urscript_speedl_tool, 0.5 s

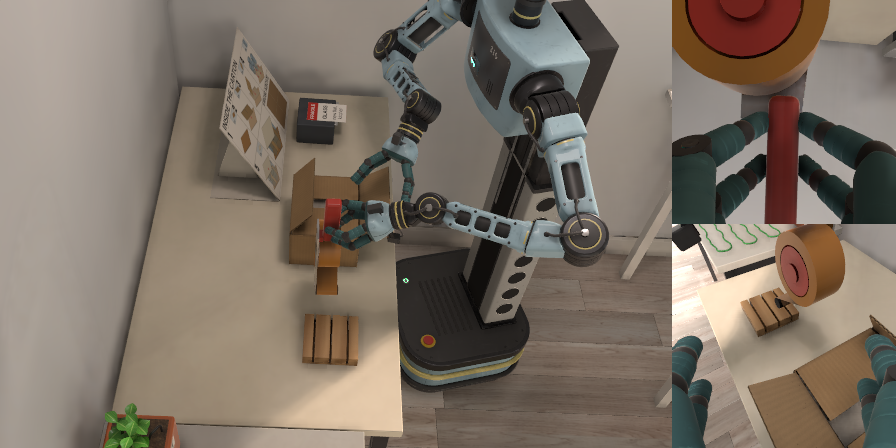R 185 1347 1242, -42 57 -71, -86 0 51, 112, tips 19 -66 131, 19 66 131, -19 66 131, -19 -66 131. L 69 1292 1070, -92 40 4, -1 9 -100, 15, tips 19 15 130, 19 -16 131, -19 -16 131, -19 15 130. Base. Camera 1609, 4 77 64, 100 -6 0

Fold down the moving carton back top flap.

speedl(in_tool([0.001, 0.000, 0.005, 0.00, 0.00, 0.00]), a=5) # right
rq_move(0) # right
set_thumb([0.000, 0.000, 0.000]) # right
set_index([0.000, 0.000, 0.000]) # right
set_middle([0.000, 0.000, 0.000]) # right
set_ring([0.000, 0.000, 0.000]) # right
speedl(in_tool([0.001, 0.004, 0.004, 0.00, 0.00, 0.00]), a=5) # left
rq_move(255) # left
set_thumb([0.000, 0.000, 0.000]) # left
set_index([0.000, 0.000, 0.000]) # left
set_middle([0.000, 0.000, 0.000]) # left
set_ring([0.000, 0.000, 0.000]) # left
set_base([0.003, 0.002, -0.003])
